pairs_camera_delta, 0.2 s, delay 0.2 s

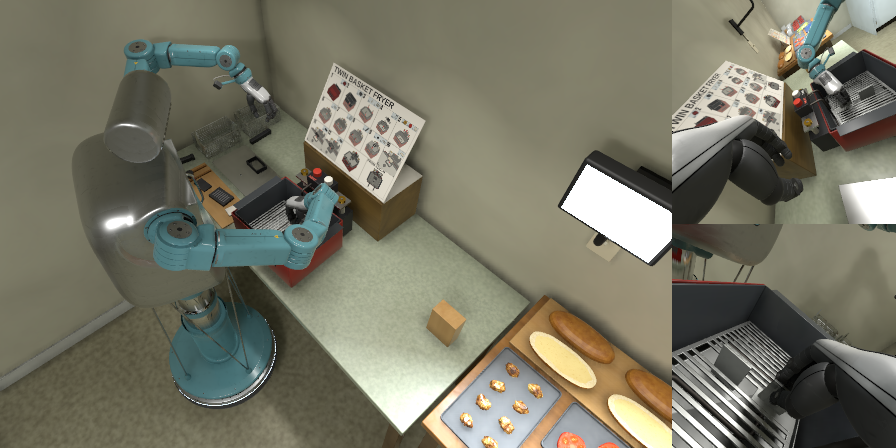R -144 -11 1587, -11 64 76, -74 -56 36, 0, tips 16 39 123, 23 52 125, 6 51 124. L -261 -382 1589, 1 62 78, -92 -30 25, 30, tips 15 -25 124, 21 -69 125, 4 -69 125. Base. Camera 2139, -1 -62 -78

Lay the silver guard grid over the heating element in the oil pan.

R: position x=+0 y=+1 z=+0 rotation rx=-0.2 ry=-0.1 rz=+0.0 grip=+4 thumb thumb_x=+0 thumb_y=-4 thumb_z=+0 index index_x=-2 index_y=+3 index_z=+0 middle middle_x=-1 middle_y=+4 middle_z=+0 | L: grip=+1 thumb thumb_x=+0 thumb_y=+0 thumb_z=+0 index index_x=+0 index_y=+0 index_z=+0 middle middle_x=+0 middle_y=+0 middle_z=+0 | base forward=+0 left=+0 turn_left=+0.0
